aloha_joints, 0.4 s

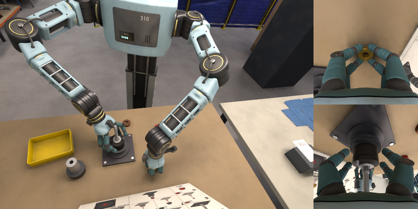R joints 85 29 -114 94 -91 33 78, 483 -1 925, 13 49 -86, -97 26 0, 71, tips 18 -44 131, 19 43 131, -19 43 131, -19 -44 131. L joints 84 23 -121 67 -81 57 70, 541 167 866, 0 0 -100, 89 46 0, 9, tips 19 12 130, 19 -13 130, -19 -12 130, -19 12 130. Torso joints 801. Base. Camera 814 144 1544, -69 0 -73, -12 99 11
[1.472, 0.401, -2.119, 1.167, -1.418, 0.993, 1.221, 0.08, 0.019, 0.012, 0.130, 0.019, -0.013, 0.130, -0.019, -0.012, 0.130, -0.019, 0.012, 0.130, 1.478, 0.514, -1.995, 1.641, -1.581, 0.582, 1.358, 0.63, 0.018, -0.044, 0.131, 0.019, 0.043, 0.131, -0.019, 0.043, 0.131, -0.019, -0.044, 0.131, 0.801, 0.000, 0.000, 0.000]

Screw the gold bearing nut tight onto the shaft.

[1.520, 0.426, -2.116, 1.228, -1.416, 1.021, 1.277, 0.00, 0.018, 0.004, 0.127, 0.019, 0.000, 0.125, -0.019, 0.001, 0.124, -0.019, -0.001, 0.124, 1.521, 0.619, -1.997, 1.739, -1.572, 0.608, 1.337, 0.62, 0.018, -0.043, 0.131, 0.019, 0.043, 0.131, -0.019, 0.044, 0.131, -0.019, -0.043, 0.131, 0.801, 0.000, 0.000, 0.000]
